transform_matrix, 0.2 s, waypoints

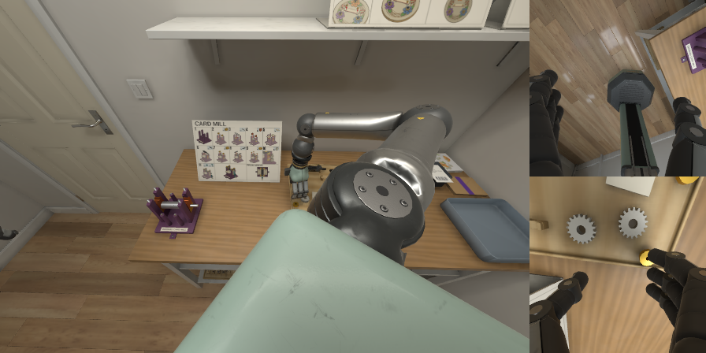R 281 -542 76, -1 0 -100, -74 67 1, 68, tips 0 -44 145, 23 42 147, 0 42 147, -23 42 147. L 594 191 373, 0 0 -100, 0 -100 0, 126, tips 0 76 145, 23 -74 147, 0 -74 147, -23 -74 147. Base. Head -54 48. Camera 100 -66 703, 39 -54 -75, -81 -59 0
right matrix: -0.669 -0.744 -0.006 0.281 -0.744 0.669 0.004 -0.542 0.001 0.007 -1.000 0.076; gripper: 0.068; thumb: 0.000 -0.044 0.145; index: 0.023 0.042 0.147; middle: 0.000 0.042 0.147; ring: -0.023 0.042 0.147
left matrix: 1.000 -0.001 -0.002 0.594 -0.001 -1.000 0.001 0.191 -0.002 -0.001 -1.000 0.373; gripper: 0.126; thumb: 0.000 0.076 0.145; index: 0.023 -0.074 0.147; middle: 0.000 -0.074 0.147; ring: -0.023 -0.074 0.147
base: 0.000 0.000 0.000
head: -0.938 0.838

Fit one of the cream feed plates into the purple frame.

right matrix: -0.839 -0.543 -0.009 0.187 -0.543 0.839 0.007 -0.600 0.004 0.010 -1.000 0.077; gripper: 0.069
left matrix: 1.000 0.000 0.000 0.594 0.000 -1.000 0.001 0.191 0.000 -0.001 -1.000 0.373
base: 0.000 0.000 0.001
